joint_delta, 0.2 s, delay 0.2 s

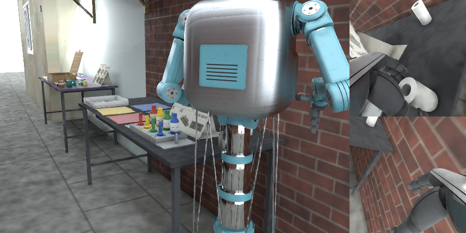R joints -35 28 -7 136 8 -58 16, 250 -241 180, 0 0 -100, 98 18 0, 96, tips 15 -12 123, 21 106 124, 4 106 125. L joints -17 17 -34 108 -33 -72 76, 275 190 75, 0 0 -100, -86 -51 0, 74, tips 15 -2 125, 21 -91 125, 4 -91 126. Torso joints 515. Base. Camera -1187 -489 532, 81 54 -22, 56 -83 0

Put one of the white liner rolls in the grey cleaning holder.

L500500500500500500500490t500496500i500506501m500507500 B500500500
